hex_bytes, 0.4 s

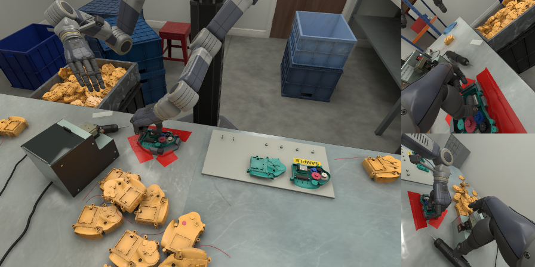R -326 418 639, 19 94 -29, 51 -34 -79, 96, tips 15 -12 123, 21 106 124, 4 106 125, -13 107 122, -28 104 102. L -185 583 584, -15 99 3, 97 15 -21, 17, tips 17 -25 106, 17 -70 108, 6 -44 74, -10 -40 66, -21 -39 60. Base. Camera 611, 0 71 70, 100 0 0

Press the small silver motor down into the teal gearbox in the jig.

8037FF7FD8008008000008008008008008008008008008008008008008008008007FD81888C800800800D2280080C7FD800800800800800800800800800800800800800800800
